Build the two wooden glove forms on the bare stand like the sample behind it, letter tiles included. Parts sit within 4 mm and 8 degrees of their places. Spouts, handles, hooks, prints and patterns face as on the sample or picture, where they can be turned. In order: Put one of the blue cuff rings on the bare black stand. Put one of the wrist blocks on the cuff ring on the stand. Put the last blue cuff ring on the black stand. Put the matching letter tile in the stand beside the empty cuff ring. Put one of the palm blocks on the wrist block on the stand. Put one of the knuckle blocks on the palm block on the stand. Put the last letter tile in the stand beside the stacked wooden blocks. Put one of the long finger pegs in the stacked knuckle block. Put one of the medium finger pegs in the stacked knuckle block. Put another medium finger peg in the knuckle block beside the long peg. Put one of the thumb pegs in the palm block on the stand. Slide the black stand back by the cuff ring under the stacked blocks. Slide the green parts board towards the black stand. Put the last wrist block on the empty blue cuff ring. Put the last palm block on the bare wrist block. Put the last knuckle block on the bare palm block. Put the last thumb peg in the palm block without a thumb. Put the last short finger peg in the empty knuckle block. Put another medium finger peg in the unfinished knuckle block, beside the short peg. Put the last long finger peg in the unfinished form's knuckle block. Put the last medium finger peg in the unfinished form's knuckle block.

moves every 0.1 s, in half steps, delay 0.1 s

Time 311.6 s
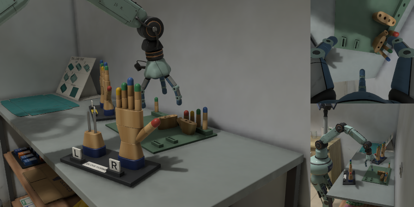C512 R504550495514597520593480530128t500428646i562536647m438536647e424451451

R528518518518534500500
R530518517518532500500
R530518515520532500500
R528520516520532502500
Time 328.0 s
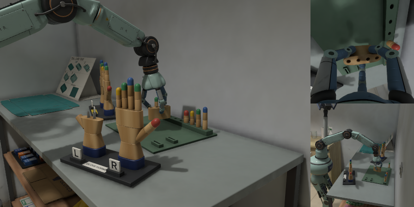C512 R498564521516599506597486481038t500474646i523513646m476514647e424468469

R433462423498538504500
R433464423498538504500
R431464423498538504500
R431464423498538504500
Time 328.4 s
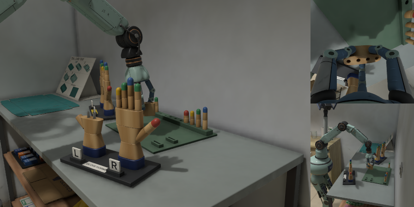C512 R483556504515599502588488455038t500474646i523513646m476513647e414447460

R433462423498538502500
R433462423498536502500
R433462423498538502500
R433464423498538502500
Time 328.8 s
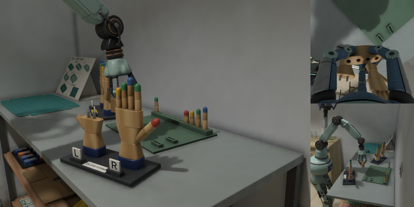C512 R468548487514599498572488432038t500474646i523513646m476513647e402433450

R435466427498536502500
R437466429498536502500
R447472441496530500500
R459482453496522500500
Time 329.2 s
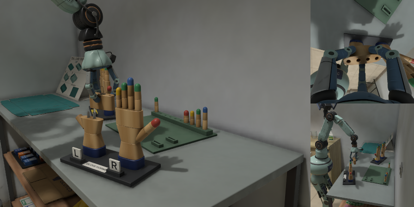C512 R453540471513599494551489415038t500474646i523513646m476513647e388423439

R478498474498512502500
R494510492
R500512500498502502500
hold
